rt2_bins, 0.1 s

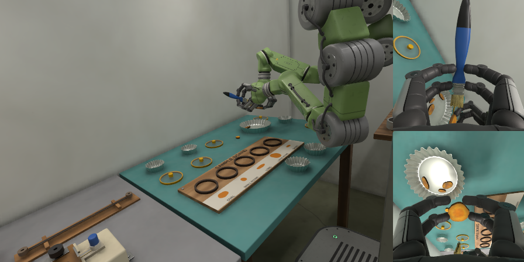R 477 -71 124, 2 19 -98, -100 10 0, 18, tips 18 -20 128, 18 14 127, -18 26 130, -18 -25 130. L 504 72 205, 96 5 -28, 27 -43 86, 10, tips 18 15 130, 18 -11 130, -18 -18 130, -18 19 130. Base. Camera -169 890 413, 75 -59 -30, -65 -74 -15

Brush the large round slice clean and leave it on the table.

0 128 128 128 128 128 128 219 128 128 128 128 128 128 128 128 128 128 128 128 127 116 127 128 128 128 255 128 128 128 128 128 128 128 128 128 128 128 128 128 128 128
